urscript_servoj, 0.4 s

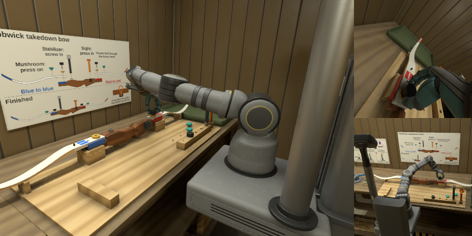R joints -15 80 -84 47 43 82 75, 587 -200 117, 0 0 -100, -25 -97 0, 30, tips 12 18 104, 20 60 105, 6 61 105. Torso joints 581. Base. Camera -30 577 388, 50 -82 -29, -85 -53 3
servoj([-0.2687, 1.3924, -1.4578, 0.8158, 0.7466, 1.4316, 1.3172])
rq_move(159)
set_thumb([0.012, 0.018, 0.104])
set_index([0.020, 0.060, 0.105])
set_middle([0.006, 0.061, 0.105])
set_torso([0.581])
set_base([0.000, 0.000, 0.0000])

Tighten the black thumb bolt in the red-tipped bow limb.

servoj([-0.4733, 1.0253, -1.2080, 1.4914, 0.9646, 0.6638, 0.0193])
rq_move(151)
set_thumb([0.013, 0.017, 0.104])
set_index([0.020, 0.062, 0.105])
set_middle([0.006, 0.062, 0.105])
set_torso([0.580])
set_base([0.000, 0.000, -0.0003])
